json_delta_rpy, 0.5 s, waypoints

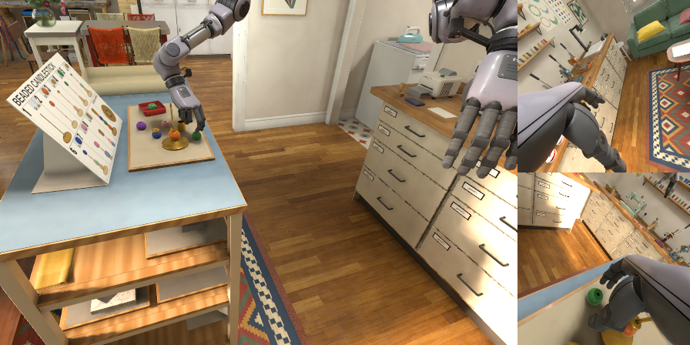R 384 -312 65, 0 0 -100, 21 98 0, 57, tips 15 11 125, 24 83 126, 5 83 125, -11 40 66, -27 38 59. L 593 425 333, 0 0 -100, -100 0 0, 96, tips 15 12 123, 26 -105 124, 5 -106 125, -16 -106 122, -40 -102 103. Base. Camera 1092 346 542, -72 -38 -58, -51 86 6

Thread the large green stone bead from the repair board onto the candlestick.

{"right": {"position": {"x": 3.7, "y": 14.5, "z": -2.6}, "rotation": {"roll": 0.3, "pitch": 0.2, "yaw": 0.9}, "grip": 0.60, "thumb": {"thumb_x": 0.0, "thumb_y": 0.1, "thumb_z": 0.0}, "index": {"index_x": 0.0, "index_y": 0.2, "index_z": 0.0}, "middle": {"middle_x": 0.0, "middle_y": -0.4, "middle_z": 0.0}, "ring": {"ring_x": -0.1, "ring_y": 0.0, "ring_z": 0.1}, "little": {"little_x": -0.2, "little_y": -0.1, "little_z": -0.6}}, "left": {"position": {"x": 0.0, "y": -0.2, "z": 0.0}, "rotation": {"roll": -0.1, "pitch": 0.0, "yaw": 0.0}}, "base": {"forward": 0.1, "left": 0.1, "turn_left": 0.0}}
